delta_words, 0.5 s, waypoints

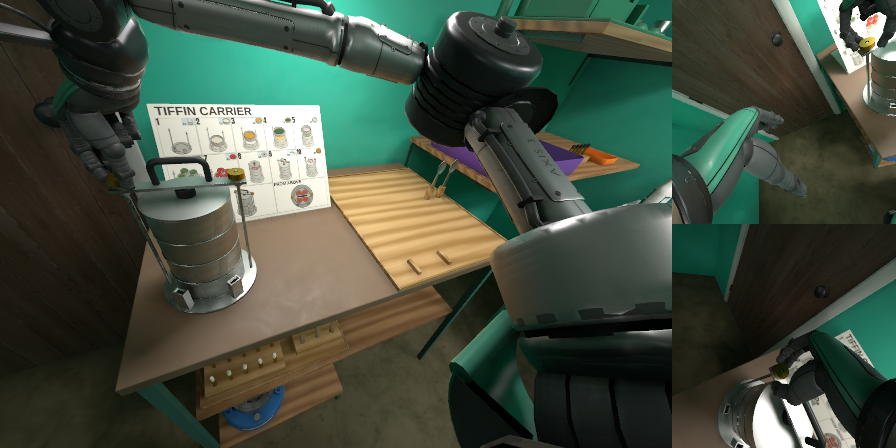R -286 191 302, 2 100 -1, -86 2 52, 28, tips 15 26 124, 24 68 126, 6 69 125, -10 43 57, -22 41 51. L -412 159 76, 0 100 0, 57 0 -82, 96, tips 15 12 123, 21 -106 124, 4 -106 125, -13 -107 122, -28 -104 102. Base. Head -35 29. Camera 441, 7 62 78, 99 -11 0

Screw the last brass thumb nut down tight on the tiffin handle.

R left 1 up 1 away 2 ccw 34 tipleft 1t500500500i500500500m500499500r500500503l501499503 L right 0 B500500500 E501500
